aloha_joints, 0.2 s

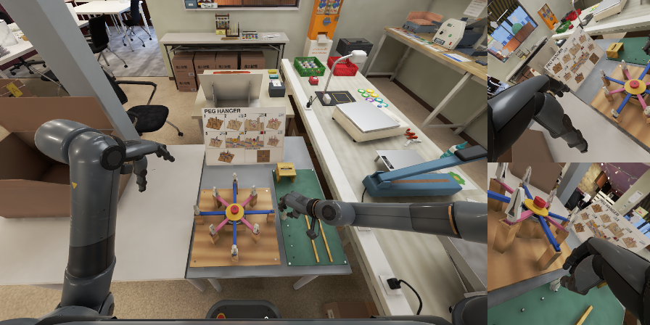R joints 48 72 -98 99 -68 -8 141, 464 -171 81, 13 12 -99, 75 64 17, 13, tips 17 32 123, 25 62 125, 6 62 124, -13 40 67. L joints 6 20 4 140 31 -107 2, 459 253 342, -1 1 -100, -94 34 1, 96, tips 17 13 122, 29 -106 123, 6 -107 125, -18 -107 121. Torso joints 746. Base. Head 0 49. Camera 128 0 756, 66 0 -75, 0 -100 0
[0.107, 0.340, 0.062, 2.445, 0.533, -1.862, 0.038, 1.00, 0.017, 0.013, 0.122, 0.029, -0.106, 0.123, 0.006, -0.107, 0.125, -0.018, -0.107, 0.121, 0.833, 1.256, -1.716, 1.733, -1.185, -0.148, 2.465, 0.14, 0.017, 0.032, 0.123, 0.025, 0.062, 0.125, 0.006, 0.062, 0.124, -0.013, 0.040, 0.067, 0.746, 0.000, 0.000, 0.000, -0.001, 0.848]

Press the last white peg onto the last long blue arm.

[0.107, 0.340, 0.062, 2.445, 0.533, -1.862, 0.037, 1.00, 0.017, 0.013, 0.122, 0.029, -0.106, 0.123, 0.006, -0.107, 0.125, -0.018, -0.107, 0.121, 0.830, 1.256, -1.712, 1.732, -1.188, -0.146, 2.467, 0.14, 0.017, 0.032, 0.123, 0.024, 0.062, 0.124, 0.006, 0.062, 0.125, -0.013, 0.040, 0.067, 0.746, 0.000, 0.000, 0.000, -0.001, 0.848]
